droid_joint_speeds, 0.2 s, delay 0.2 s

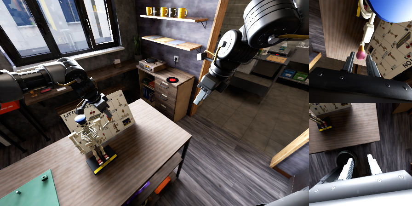R joints 144 49 -120 126 -69 24 137, 457 -299 499, 23 13 -97, 50 -87 0, 41. L joints 102 14 -109 71 -61 16 -86, 659 97 329, 15 -23 -96, 85 53 0, 33. Torso joints 922. Base. Camera 134 -23 789, 75 -20 -63, -26 -97 0

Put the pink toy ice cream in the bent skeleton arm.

[-0.01, 0.00, 0.00, -0.01, 0.00, 0.00, -0.01, 0.63, 0.28, 0.24, 0.18, 0.85, -0.13, -0.11, 0.58, 0.70, 0.001, 0.000, 0.000, 0.00]
